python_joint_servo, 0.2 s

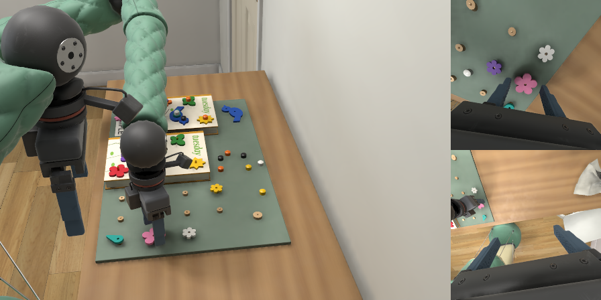R joints 148 79 -111 120 -61 115 -134, 494 -474 342, 0 0 -100, 0 -100 0, 110. L joints 108 7 -103 106 104 -74 110, 585 -223 40, 0 0 -100, 25 -97 0, 60. Torso joints 446. Camera 595 -1037 775, 14 82 -56, 98 -18 -1
right.servo_j([2.586, 1.375, -1.932, 2.102, -1.066, 2.012, -2.336])
right.gripper.move(0.110)
left.servo_j([1.889, 0.114, -1.806, 1.851, 1.823, -1.294, 1.922])
left.gripper.move(0.060)
torso.move(0.446)

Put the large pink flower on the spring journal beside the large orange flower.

left.servo_j([1.880, 0.112, -1.813, 1.850, 1.812, -1.288, 1.924])
